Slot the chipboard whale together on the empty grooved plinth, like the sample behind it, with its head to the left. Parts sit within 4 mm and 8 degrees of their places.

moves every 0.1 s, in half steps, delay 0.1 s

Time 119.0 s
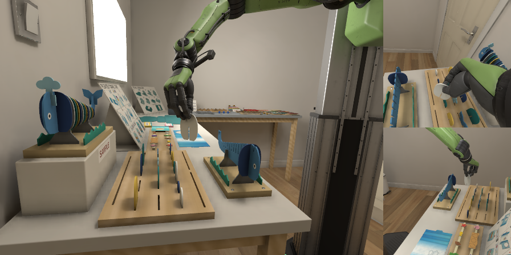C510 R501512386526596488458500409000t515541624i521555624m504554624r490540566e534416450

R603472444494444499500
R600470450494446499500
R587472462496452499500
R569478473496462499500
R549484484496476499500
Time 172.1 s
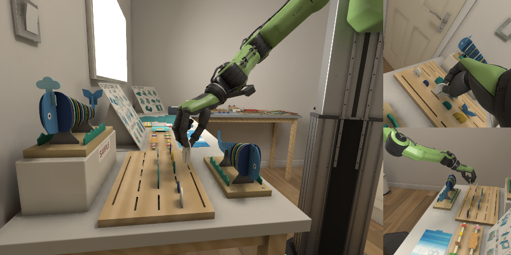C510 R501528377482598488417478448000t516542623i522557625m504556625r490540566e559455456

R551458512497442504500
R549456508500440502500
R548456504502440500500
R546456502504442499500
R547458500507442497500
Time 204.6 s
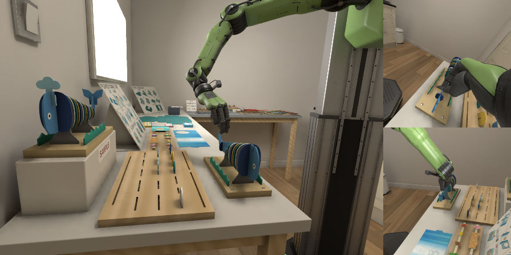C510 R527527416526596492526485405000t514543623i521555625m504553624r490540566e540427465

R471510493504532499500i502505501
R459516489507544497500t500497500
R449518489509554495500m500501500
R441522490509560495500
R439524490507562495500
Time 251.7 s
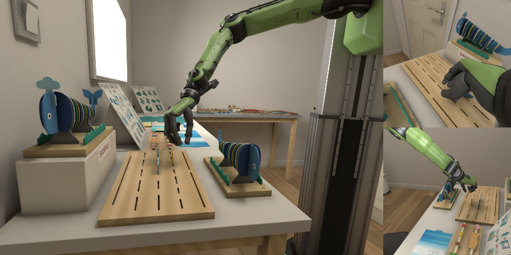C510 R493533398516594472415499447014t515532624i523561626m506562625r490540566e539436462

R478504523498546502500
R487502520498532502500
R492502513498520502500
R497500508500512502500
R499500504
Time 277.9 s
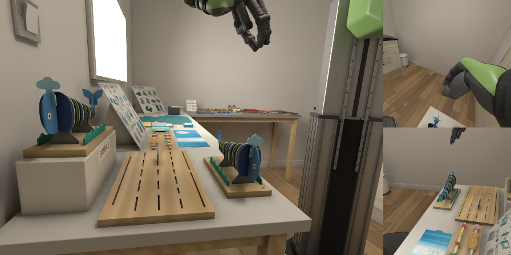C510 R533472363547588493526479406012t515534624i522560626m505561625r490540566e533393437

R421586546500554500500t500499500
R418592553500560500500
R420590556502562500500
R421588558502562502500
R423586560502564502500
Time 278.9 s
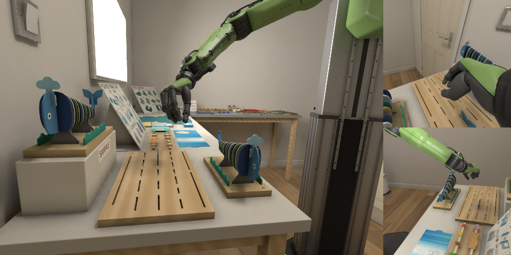C510 R492517391516589456427481435013t515533624i523561626m506561625r490540566e544433464

R438572557504562503500
R447564550506556501500
R457550539506546501500
R469534525504534501500
R479520515502522500500
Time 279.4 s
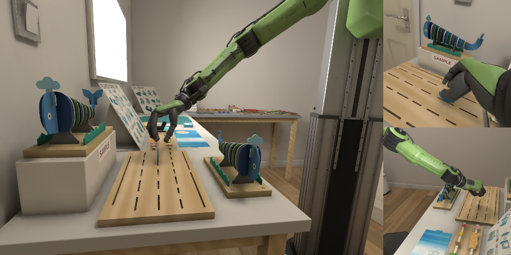C510 R477534405494590458404483477013t515533624i523561626m506561625r490540566e552450462

R488508508502512500500
hold
R498500500
hold
hold
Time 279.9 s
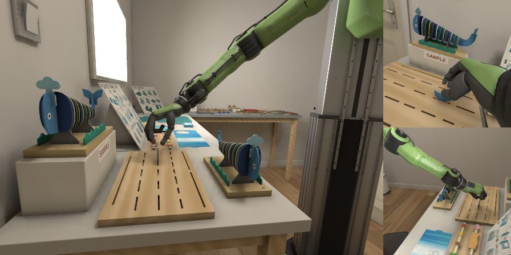C510 R475536407490591459403483484013t515533624i523561626m506561625r490540566e553453459

hold
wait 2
R500504500
R500516500e500518500
R500534500e500534502
R500546500e500546500
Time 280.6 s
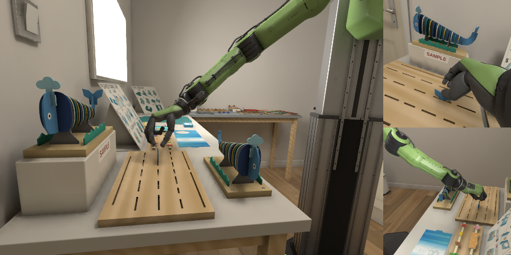C510 R475539407490591459403483484013t515533624i523561626m506561625r490540566e554454459

R498546500e500546498
R500538500e498538502
R500522500e498522502
hold
hold
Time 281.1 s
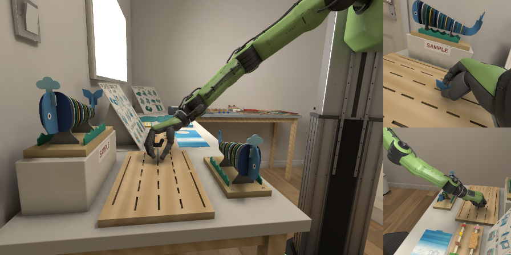C510 R475548407490591459403483484013t515533624i523561626m506561625r490540566e553465459

hold
hold
hold
Rt500505499i498497499m499497500
Rt500505499
Rt500505500i499497500m499497500
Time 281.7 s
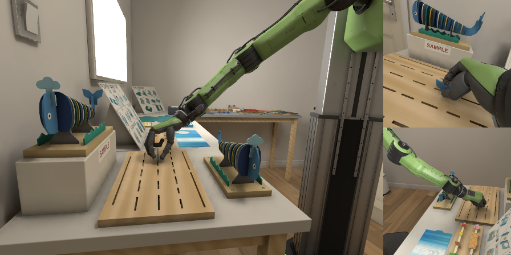C510 R475548407490591459403483484012t515534624i523560625m506560625r490540566e553465459

Rt501505500i499497500m499497500
Rt501505499i499497499m499496499
Rt501505499i499495499m500496499
Rt501506499i500495499m500496499
Rt500507498i500495498m500496498
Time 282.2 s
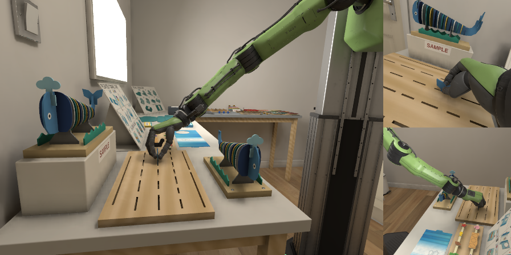C510 R475548407490591459403483484000t516540624i521556625m504555625r490540566e553465459

Rt500509497i500495498m500495497
Rt500511496i500495498
Rt500511496m500495498
Rt500512496
R500498500
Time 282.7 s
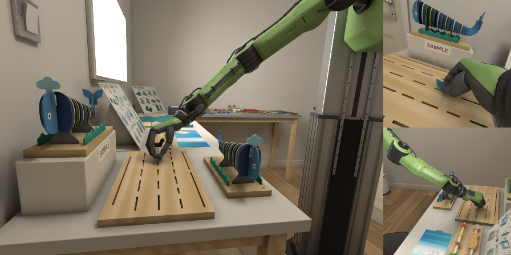C510 R475548407490591459403483484000t516541624i522555625m504554624r490540566e553465459

R500488500e500490500
R500474498e500474498
R500460498e500462498
R502460500e500460498
R502470500e502470498
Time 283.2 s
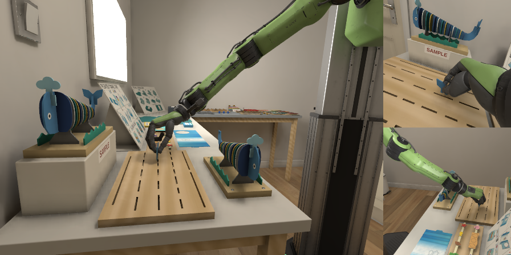C510 R475542406490591459403483484000t516541624i522555625m504554624r490540566e553460459

R502486500e502486498
hold
R498500500
hold
hold
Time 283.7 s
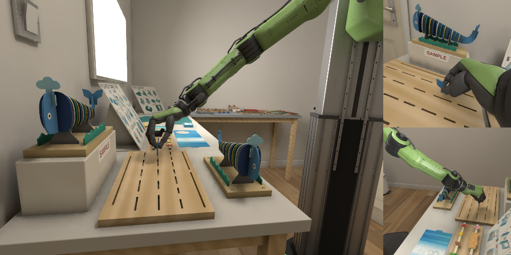C510 R475539407490591459403483484000t516541624i522555625m504554624r490540566e554456459

R513494504500486500500
R527490509500470500500
R540482515502456500500
R552476517502446498500
R558470520502442498500
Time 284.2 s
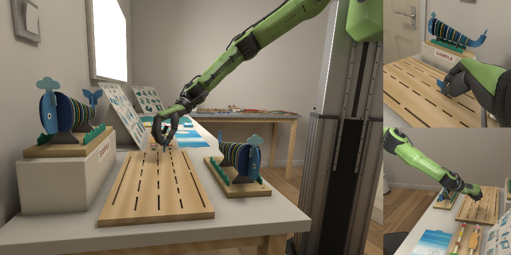C510 R482537409500591459409483461000t516541624i522555625m504554624r490540566e552452463

R560468520502442498500
R561466520502442498500
R564464519502440498500
R563462521500440498500
R563460523501442496500
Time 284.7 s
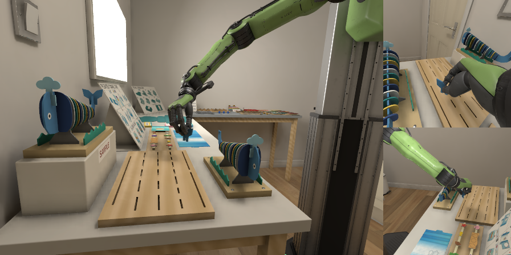C510 R498528414522592467443485420000t516541624i522555625m504554624r490540566e548440470

R563460523503442496500
R563460523503442496500
R563462525501440496500
R562466527500442498500
R557474526500448498500
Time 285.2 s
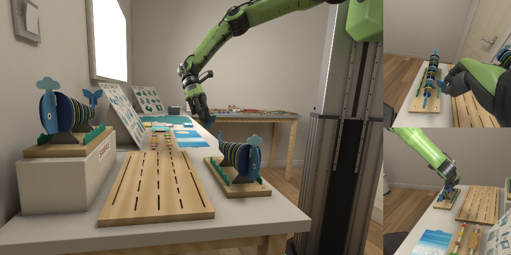C510 R515518422537592484492487401000t516541624i522555625m504554624r490540566e543427468

R549482522500458498500
R536488516500470498500
R523492510500482498500
R511496506500490500500
R506498503500494500500
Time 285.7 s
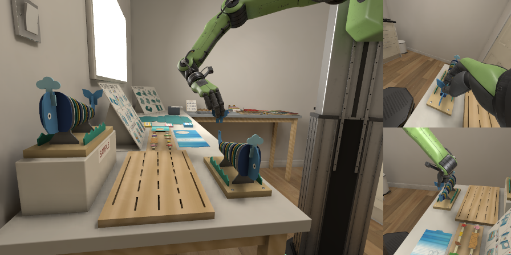C510 R525515427541591496521487403000t516541624i522555625m504554624r490540566e540420465

hold
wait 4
R502500500
R502502500
hold
hold
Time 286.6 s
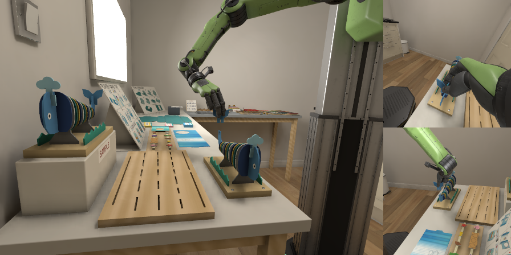C510 R526515427541591497522487403000t516541624i522555625m504554624r490540566e539420464

R502500498
hold
R500500500
hold
R500500500
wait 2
R500510500e500512500
R500526500e500528500
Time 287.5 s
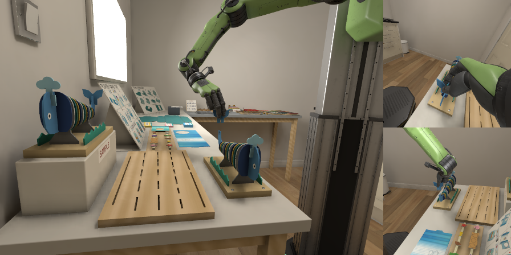C510 R526515427541591497522487403000t516541624i522555625m504554624r490540566e539420464

R500542500e500540500
R498546500e500544500
R498540500e500542500
R500526498e500528500
hold
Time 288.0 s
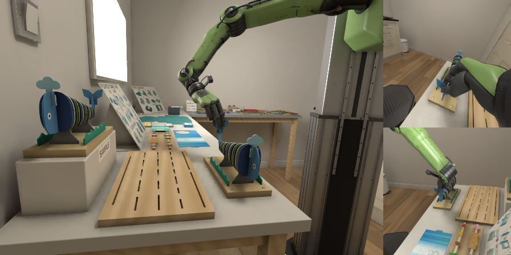C510 R526525427541591497522487403000t516541624i522555625m504554624r490540566e539430464

hold
hold
hold
hold
Rt499497500i500502500m500503500
Rt499498499i499503500
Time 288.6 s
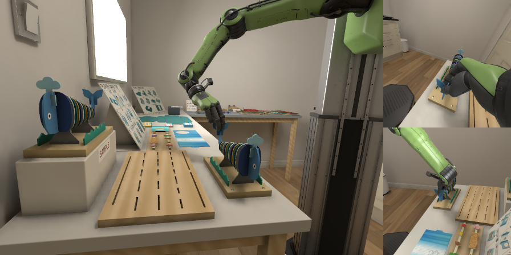C510 R526526427541591497522487403000t516541624i522555625m504554624r490540566e539431464

R500500500t500498499m501503500
Rt500497499i500502500m500503500
Rt499497501i501502500
Ri500502500m500503500
Rt499499501m500502501
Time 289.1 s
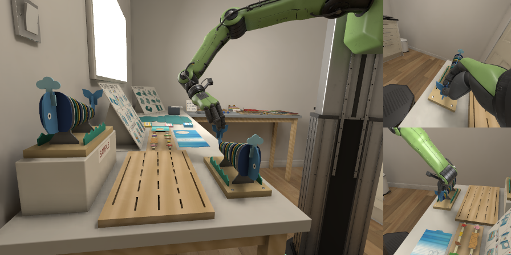C510 R526526427541591497522487403007t515537623i521559625m504558624r490540566e539431464

Rt499500500i499500500
Rt499500500i500499500
hold
hold
hold
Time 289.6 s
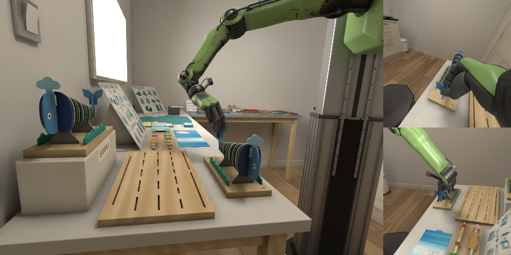C510 R526526427541591497522487403009t514536624i521559625m504560625r490540566e539431464

hold
hold
hold
hold
hold
